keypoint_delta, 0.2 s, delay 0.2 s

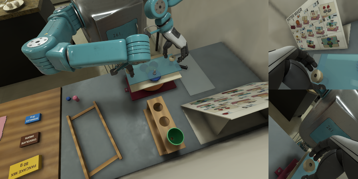R -60 432 352, 0 100 0, -36 0 93, 48, tips 13 14 124, 24 77 125, 6 77 125. L 148 432 413, 0 100 -1, -92 0 40, 46, tips 16 -16 124, 24 -77 125, 7 -77 125. Base. Camera 603, -7 87 49, 100 8 0

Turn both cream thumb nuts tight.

R500500500498500504502500493t501505500i500497500m500497500 L499500500503499498495499502t500497500i500503500m500502500 B500500500
